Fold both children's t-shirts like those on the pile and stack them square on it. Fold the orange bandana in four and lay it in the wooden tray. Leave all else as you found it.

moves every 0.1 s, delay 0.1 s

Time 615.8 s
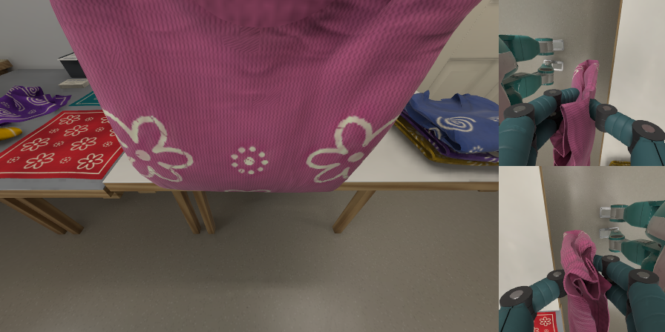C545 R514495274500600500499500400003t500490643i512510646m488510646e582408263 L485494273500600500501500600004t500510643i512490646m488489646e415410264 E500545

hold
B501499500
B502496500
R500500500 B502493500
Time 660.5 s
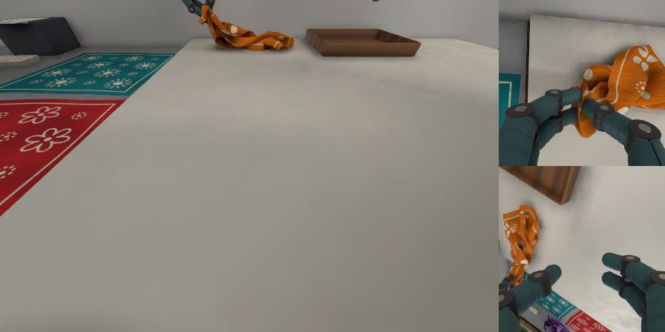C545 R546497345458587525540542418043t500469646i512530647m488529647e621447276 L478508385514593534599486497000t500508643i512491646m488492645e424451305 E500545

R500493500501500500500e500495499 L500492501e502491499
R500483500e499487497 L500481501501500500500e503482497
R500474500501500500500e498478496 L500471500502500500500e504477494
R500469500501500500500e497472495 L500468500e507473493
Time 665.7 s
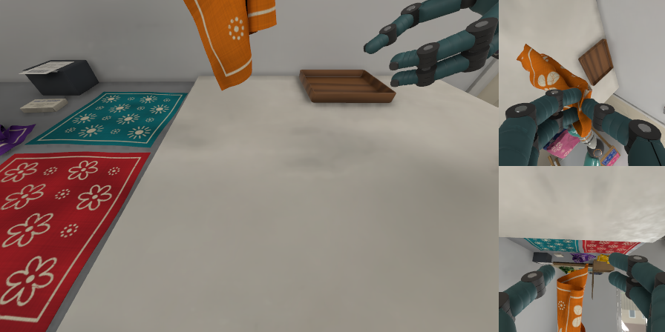C545 R545516311417555509496509401058t500462645i512537646m488537647e632464245 L489451316545580540541442570000t500508643i512492645m488492645e395421266 E500545

R500502495498501503500i500501500 L502493491498496496500
L501496494
hold
hold
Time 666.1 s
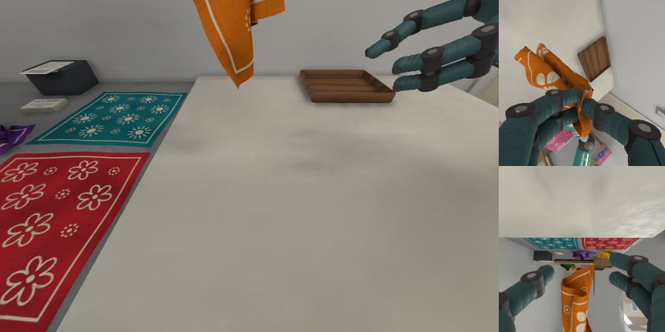C545 R545516310416553509495507400059t500462645i512537646m488537647e633465244 L490449313546579540536442573000t500508643i512492645m488492645e394420265 E500545

hold
E500496
E500478
E500448
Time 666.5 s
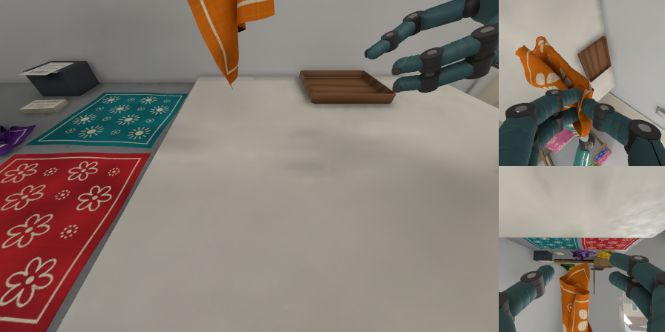C545 R545516310416553508495507400059t500462645i512537646m488537647e633465244 L490449313546579540536442573000t500508643i512492645m488492645e394421264 E500544

E500418
E500401
E500405
E500429
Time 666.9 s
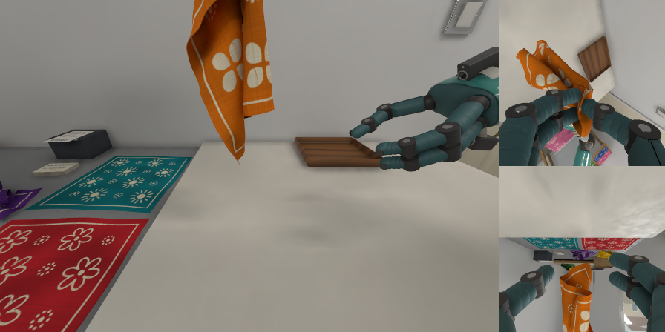C525 R545524308416553509495507400059t500462645i512537646m488537647e633473242 L490457311546579540536442573000t500508643i512492645m488492645e394429262 E500525

hold
hold
hold
hold
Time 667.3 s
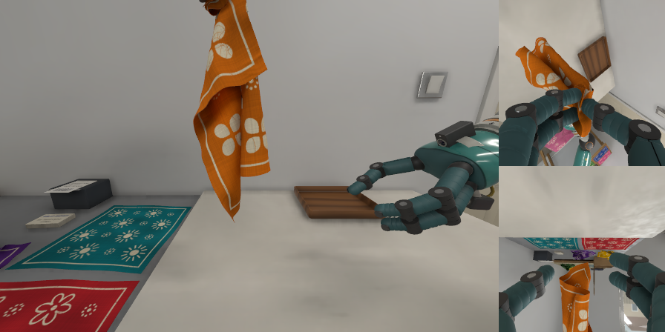C514 R545529308416553508495507400059t500462645i512537646m488537647e633478242 L490462311546579540536442573000t500508643i512492645m488492645e394433262 E500514

hold
hold
hold
hold
hold
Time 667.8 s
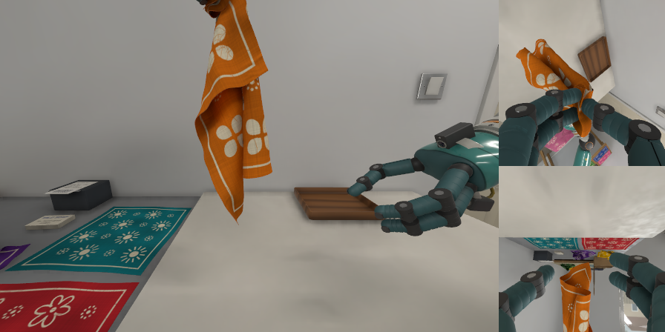C514 R545529308416553508495507400059t500462645i512537646m488537647e633478242 L490462311546579540536442573000t500508643i512492645m488492645e394433262 E500514

hold
hold
R500489500500500502500t500501500i500499500m500499500
R499477499499499503500t500501500i500500501m500499500
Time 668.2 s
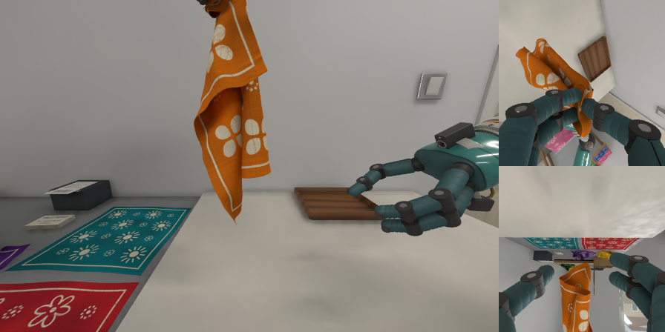C514 R545527308415552508494507400059t500462645i512537646m488537647e633477242 L490462311546579540536442573000t500508643i512492645m488492645e394433262 E500514

R498472499499499504500t500505500i500497500m500496500
R495469500498499505500t500503500i500497500m500497500
R492467500498499505500t500506499i500495499m500495499
R490464500498498506500t500502500i500497500m500497500e498490503
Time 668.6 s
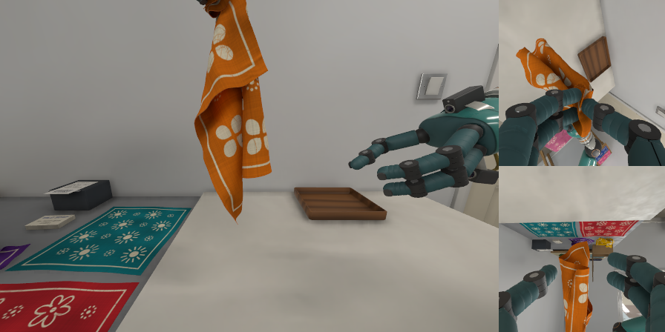C514 R544515308412547506495505400053t500465645i512535647m488535647e633475241 L490461311546579540536442573000t500508643i512492645m488492645e394433262 E500514

R486462500498498507500t500504500i500497500m500497500
R483462500498498507500t500509498i500493499m500493499
R481465499498498507500t500501500i500499500m500499500
R480467500498499507500t500506499i500494499m500495499
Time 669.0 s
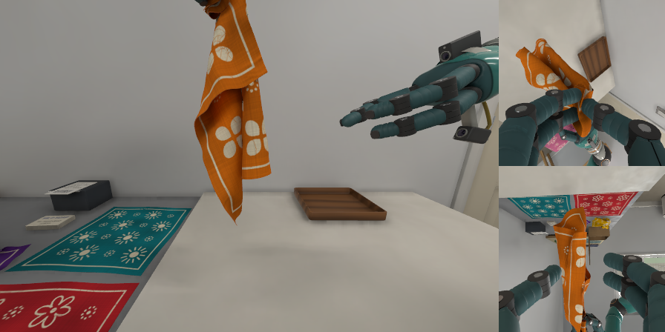C514 R537499308408539503498502400041t500472644i512530646m488529646e632471243 L490462311546579540536442573000t500508643i512492645m488492645e394433262 E500514

R477471500499499507500t500500502i500498501m500498501
R475475500499500506500t500503500i500497500m500497500
R474480500500500505500t500501501i500499501m500499501
R475484501500500505500t500503500i500498500m500498500
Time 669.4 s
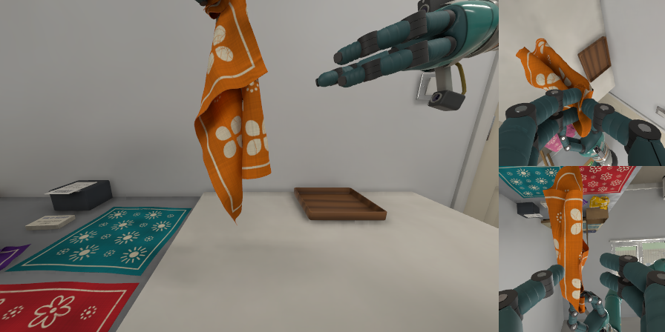C514 R526486308405530501499500400037t500473645i512527646m488527646e629471248 L490462311546579540536442573000t500508643i512492645m488492645e394433262 E500514

R476487501500500504500t500509498i500493499m500493499
R479489500500500503500t500501500i500498500m500499500
R487494500500500502500t500508498i500493499m500494499
Rt500497502i500501501m500500501
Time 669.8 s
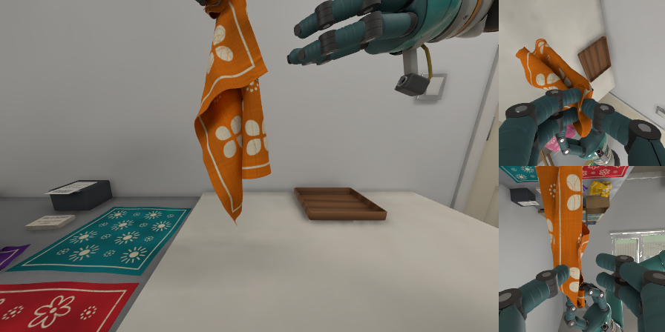C514 R517481308403524501499500400028t500478644i512523646m488523646e626472254 L490462311546579540536442573000t500508643i512492645m488492645e394433262 E500514

Rt500497501
hold
Ri500501500m500501500
hold
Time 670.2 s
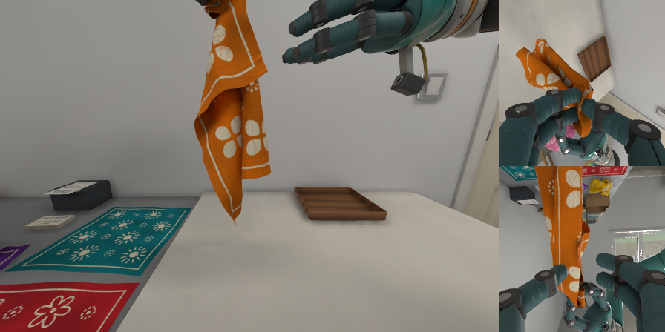C514 R516480308403524501499500400031t500476645i512523647m488523647e625472255 L490462310546579540536442573000t500508643i512492645m488492645e394433262 E500514

hold
R492502500t500501500i500499500m500499500
R483505500t500501500m500499500
R480505500t500504499i500497499m500497499
R483505500t500503500i500497500m500497500
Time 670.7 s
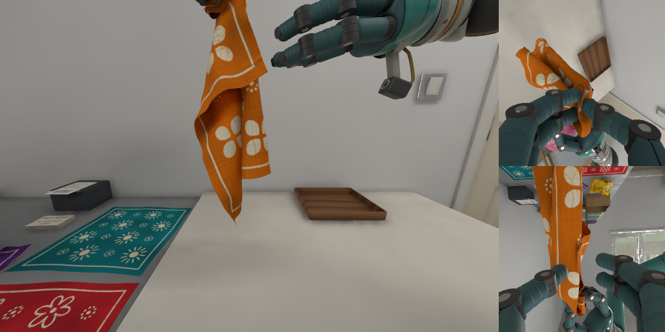C514 R512482308403524501499500400029t500476645i512523647m488523647e624473257 L490462311546579540536442573000t500508643i512492645m488492645e394433262 E500514

R486504500t500504499i500497499m500497499
R489503500t500502500i500498500m500498500
R492502500t500502500
R496501500t500506498i500495499m500496499
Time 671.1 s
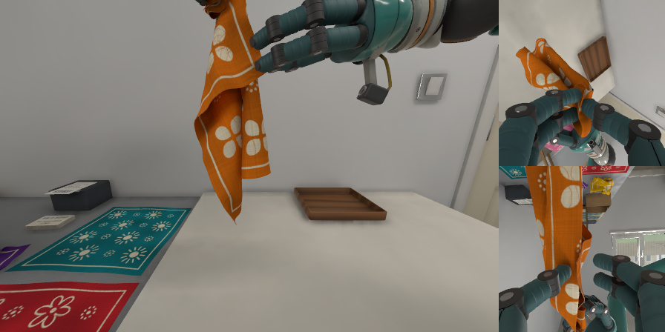C514 R506483308403524501499500400023t500480645i512520646m488520646e621474261 L490462311546579540536442573000t500508643i512492645m488492645e394433262 E500514

Rt500501500i500499500m500499500
Rt500505498i500496499m500496499
Rt500498501i500501501m500501501
Rt500503500i500497500m500498500
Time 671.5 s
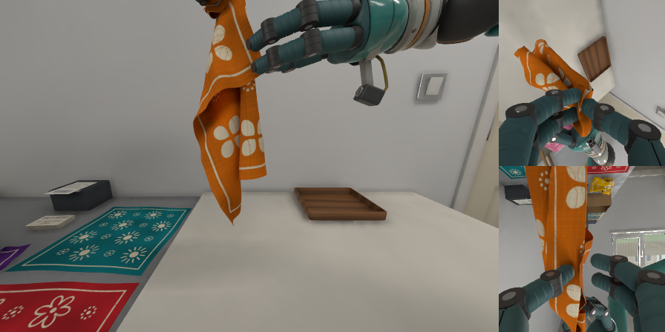C514 R505484308403524501499500400016t500484644i512517646m488517646e620474261 L490462310546579540536442573000t500508643i512492645m488492645e394433262 E500514

Rt500498502i500501501m500501501
Rt500504499i500496499m500496499
Rt500499501i500499501m500498501
Rt500503499i500497499m500498499
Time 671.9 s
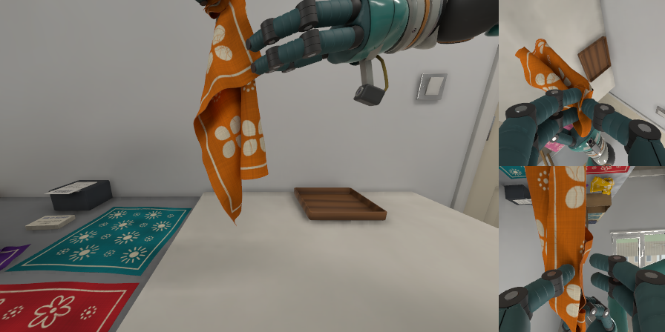C514 R505484308403524501499500400013t500485644i512515646m488515646e620474261 L490462311546579540536442573000t500508643i512492645m488492645e394433262 E500514

Rt500501501i500499501m500499501
R499500500t500501500i500499500m500499500
Rt500505498i500496499m500496499
Rt500501500i500499500m500499500
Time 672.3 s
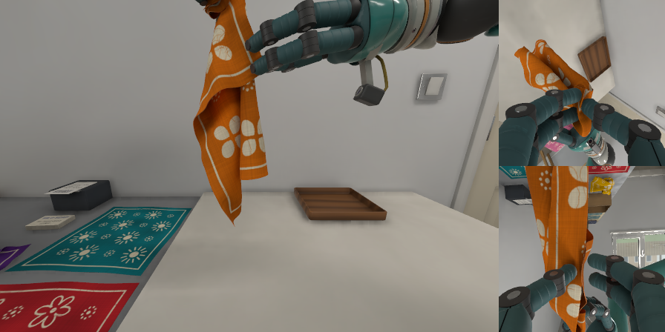C514 R505484308403524501499500400012t500486645i512514646m488515646e620474261 L490462311546579540536442573000t500508643i512492645m488492645e394433262 E500514

Rt500504499i500496499m500497499
Rt500497502i500501501m500501501
Rt500502499i500497499m500497499
Rt500500501i500499501m500499501
Rt500502499i500498499m500498499
Rt500507497i500495498m500495498
